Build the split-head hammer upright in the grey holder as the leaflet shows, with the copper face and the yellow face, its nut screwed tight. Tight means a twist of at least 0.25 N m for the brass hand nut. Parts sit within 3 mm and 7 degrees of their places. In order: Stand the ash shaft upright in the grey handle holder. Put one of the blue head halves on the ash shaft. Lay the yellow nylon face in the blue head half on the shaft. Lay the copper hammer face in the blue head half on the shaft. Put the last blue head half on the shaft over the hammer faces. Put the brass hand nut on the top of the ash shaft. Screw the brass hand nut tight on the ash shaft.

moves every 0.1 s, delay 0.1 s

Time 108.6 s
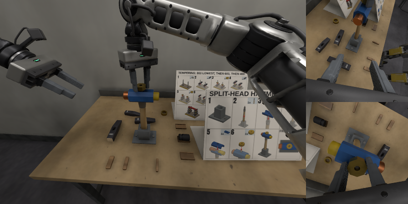C535 R491543334500600500412500452036e557507313 L439541326570570510514500401054e387544264 E488535

R500500500500556500500
R500500500500557500500e501491496
R501500500500557500500
R501500500500557500500
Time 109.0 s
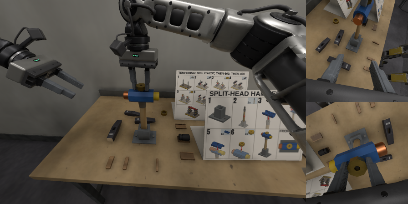C535 R491543334500600500405500532036e557504311 L439541326570570510514500401054e387544264 E488535

R500500500500557500500
R500501500499556500500e499490495
R500500500499556500500
R501500500500557499500
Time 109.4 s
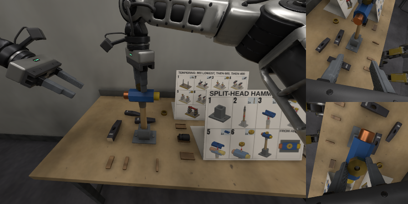C535 R491543334500600500459500591036e558501310 L439541326570570510514500401054e387544264 E488535

R501500500500557499500
R501500499500556500500
R501500499500556500500
R500500499499557500500e499489494
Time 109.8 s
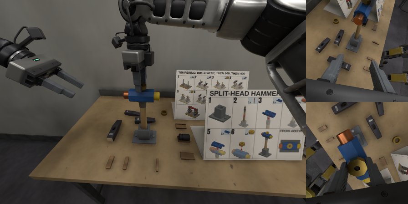C535 R491543334500600500540500592036e557497308 L439541326570570510514500401054e387544264 E488535

R500501499499557500500
R500501499500556500500
R500501499500556500500
R500501499500557500500e497488491
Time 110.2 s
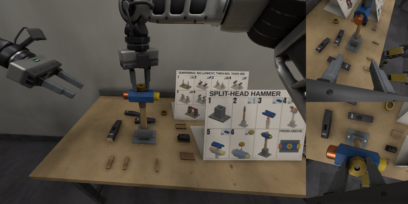C535 R491543334500600500595500532036e557493305 L439541326570570510514500401054e387544264 E488535

R500501499500557500500
R500501499499556500500
R500501499499556500500
R500501500500556500500
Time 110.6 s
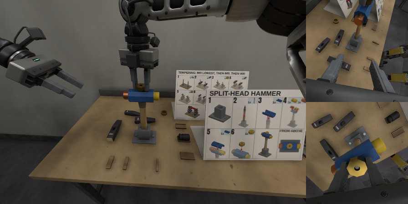C535 R491543334500600500588500452036e555488302 L439541326570570510514500401054e387544264 E488535

R500501500500556500500e493487489
R500501500500557500500
R500500500500554500500
R500500500499536500500
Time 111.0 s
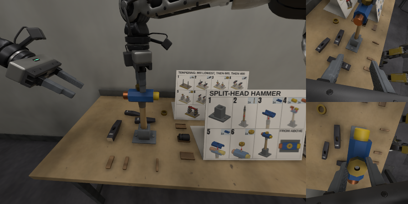C535 R491543334500600500524501403036e553483297 L439541326570570510514500401054e387544264 E488535

R500500500499517500514
R500500500500506500512
hold
hold
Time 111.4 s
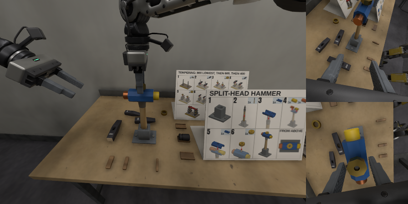C535 R491543334500600500499500400048e552481296 L439541326570570510514500401054e387544264 E488535

R500500500
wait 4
R500500500500497500500
R500500500500492500500
R500500500500474500500
R500500500500455499500
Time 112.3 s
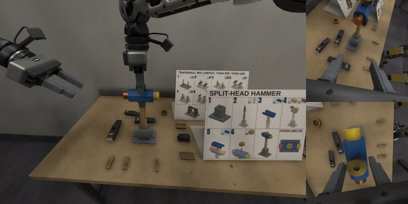C535 R491543334499600500504500400048e552481296 L439541326570570510514500401054e387544264 E488535

R500500500500445500500
R500500500500443500500
R501500500500444500500
R500500500500444500500e504509508
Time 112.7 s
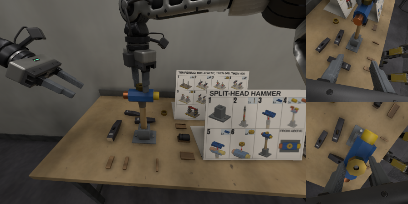C535 R491543334500600500570500429048e555486300 L439541326570570510514500401054e387544264 E488535

R500501500500444500500
R500500500500443500500
R500500500500443500500
R500500500500444500500
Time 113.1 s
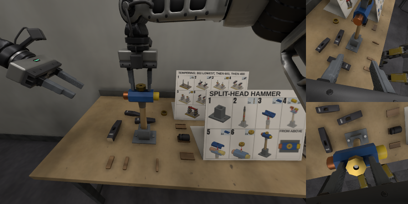C535 R491544334500600500600500504048e556491304 L439541326570570510514500401054e387544264 E488535

R500500500500444500500
R500500500500444500500e502508504
R500500500500444501500
R500500500500443500500
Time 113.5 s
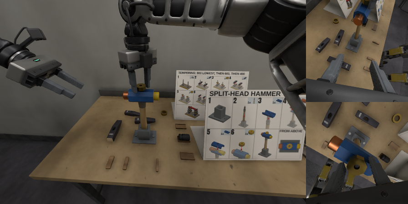C535 R491544334500600500565500576048e557495307 L439541326570570510514500401054e387544264 E488535

R500501500500443500500
R500501500500444500500
R500500500500444500500e500507504
R500500500500443500500
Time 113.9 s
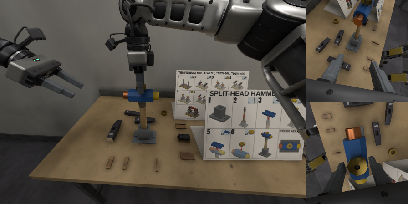C535 R491544334500600500488500599048e558500309 L439541326570570510514500401054e387544264 E488535

R499500500500443500500
R500500500500444500500
R500500500500444500500
R500500500500444500500e500506502
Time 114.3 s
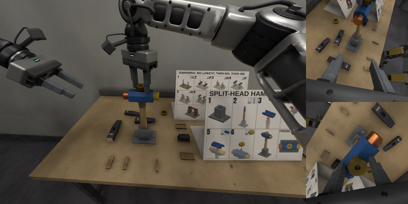C535 R491544334500600500418500558048e557503311 L439541326570570510514500401054e387544264 E488535

R500500500500443500500
R500500500500443500500
R500500500500444500500
R500500500500447500500
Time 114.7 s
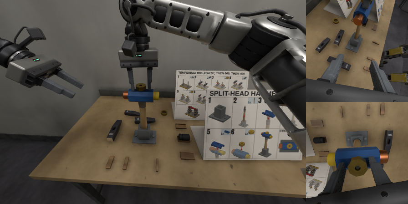C535 R491543334500600500402500478048e557506312 L439541326570570510514500401054e387544264 E488535

R500500500500464500500
R500501500500483500460
R500500500500494500460
R500500500500498500464
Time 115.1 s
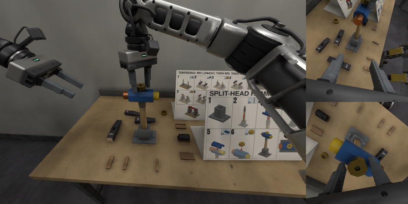C535 R491544334500600500427500431036e557509313 L439541326570570510514500401054e387544264 E488535

hold
hold
R500500500500503500500
R500500500500509500500
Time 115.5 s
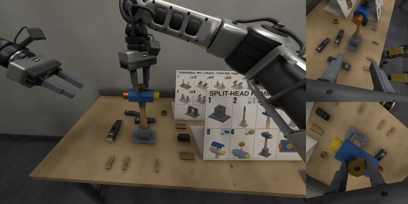C535 R491544334500600500429500430036e557509313 L439541326570570510514500401054e387544264 E488535

R500500500500527500500e501493498
R500500500500545500500
R500500500500554500500
R500500500500556500500
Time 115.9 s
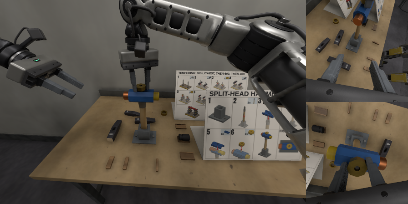C535 R491544334500600500405500470036e557507312 L439541326570570510514500401054e387544264 E488535

R500500500500557500500
R501500500500557500500e500491496
R501500500500557500500
R501500500499556500500
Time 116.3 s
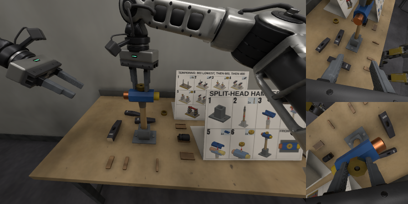C535 R491544334500600500414499550036e558504311 L439541326570570510514500401054e387544264 E488535

R500500500499556500500
R500500500499557499500e499489495
R501500500500557499500
R501499500500556500500
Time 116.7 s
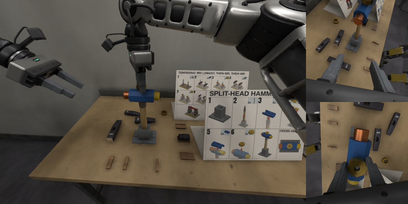C535 R491544334500600500479500598036e558500309 L439541326570570510514500401054e387544264 E488535

R501499500500556500500
R500499499500557500500
R500499499500557500500e498489493
R500499499500556500500
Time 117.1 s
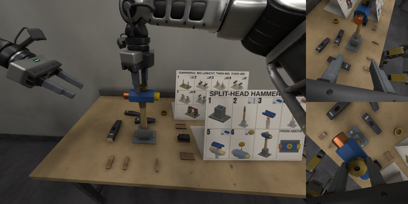C535 R491544334500600500558500581036e558497308 L439541326570570510514500401054e387544264 E488535

R500499499500556500500
R500499499499557500500
R500499499499557500500e497487492
R500499499500556500500
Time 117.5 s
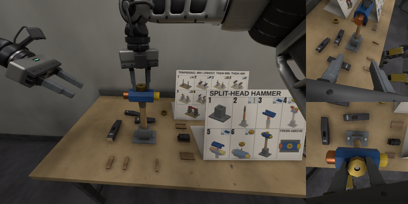C535 R491544334500600500599500512036e557492305 L439541326570570510514500401054e387544264 E488535

R500499499500556500500
R500499499500557500500
R500499499500557500500
R500499500500556500500
